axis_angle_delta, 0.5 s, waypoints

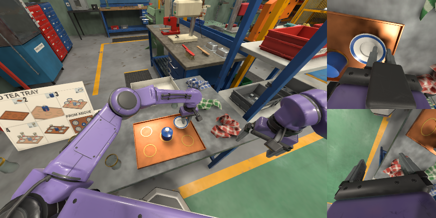R 361 -299 991, 0 0 -100, 45 89 0, 94. L 557 -59 825, 0 0 -100, 39 -92 0, 26. Base. Head 10 48. Camera 128 13 1395, 66 11 -74, 17 -99 0

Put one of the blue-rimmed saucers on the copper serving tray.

right position: 0.0 0.0 0.0
left position: 0.0 0.0 -0.3; rotation: 0.78 -0.07 -0.62 0.1; gripper: 4.0
base: 0.0 0.0 0.0
